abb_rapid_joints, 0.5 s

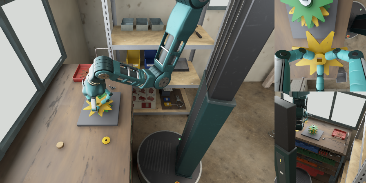R joints -40 11 113 -32 -97 -137, 406 195 985, 0 0 -100, -96 27 0, 28, tips 0 -24 135, 19 11 135, -19 11 136. Torso joints 792. Base. Camera 118 628 1518, 17 -72 -67, -97 -23 0
MoveAbsJ [-39.5,10.9,113.2,-31.9,-97.3,-136.5], vmax, fine, tool0;
g_MoveTo 28.2;
Set_thumb [0.0,-24.1,135.4];
Set_index [18.6,10.7,135.4];
Set_middle [-18.8,10.9,135.5];
Set_torso [792.1];
Set_base [0.0,0.0,0.0];

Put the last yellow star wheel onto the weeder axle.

MoveAbsJ [-18.7,10.8,113.1,-20.9,-89.2,-152.3], vmax, fine, tool0;
g_MoveTo 13.7;
Set_thumb [0.0,-10.9,126.9];
Set_index [0.1,0.0,120.8];
Set_middle [-0.2,0.1,120.9];
Set_base [-0.1,0.0,0.0];
